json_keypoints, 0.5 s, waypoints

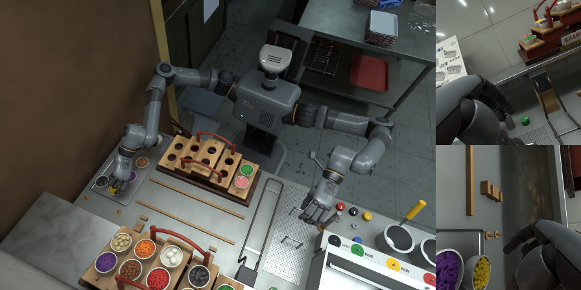R 762 -345 858, 49 -45 -75, 74 67 8, 39, tips 17 8 123, 27 84 125, 6 43 75, -13 40 67. L 551 346 980, 44 -19 -88, -89 -21 -41, 36, tips 17 -20 124, 26 -73 125, 6 -73 125, -15 -73 121. Base. Camera 980 220 1869, -49 -25 -84, -49 87 3
{"right": {"points": [703.2, -291.3, 947.7, 739.6, -364.8, 855.2, 783.4, -325.3, 860.0], "thumb": [16.8, 7.9, 123.5], "index": [26.9, 83.9, 125.2], "middle": [5.6, 43.4, 74.5], "ring": [-13.1, 40.1, 66.7]}, "left": {"points": [498.2, 368.2, 1084.9, 526.4, 339.7, 968.3, 576.6, 351.4, 991.2], "thumb": [16.7, -20.0, 124.1], "index": [25.9, -73.0, 124.9], "middle": [5.6, -72.8, 124.8], "ring": [-14.9, -73.0, 121.3]}, "base": [0.0, 0.0, 0.000]}

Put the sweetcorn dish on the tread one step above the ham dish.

{"right": {"points": [707.6, -298.7, 931.2, 745.3, -372.6, 839.6, 789.1, -332.9, 844.8], "thumb": [16.7, 7.7, 123.5], "index": [26.6, 84.1, 125.1], "middle": [5.6, 43.4, 74.6], "ring": [-13.3, 40.0, 66.2]}, "left": {"points": [498.0, 368.3, 1085.0, 526.2, 339.8, 968.5, 576.3, 351.5, 991.3], "thumb": [16.8, -20.1, 124.1], "index": [25.6, -73.5, 124.9], "middle": [5.6, -72.9, 124.8], "ring": [-15.1, -72.8, 121.4]}}
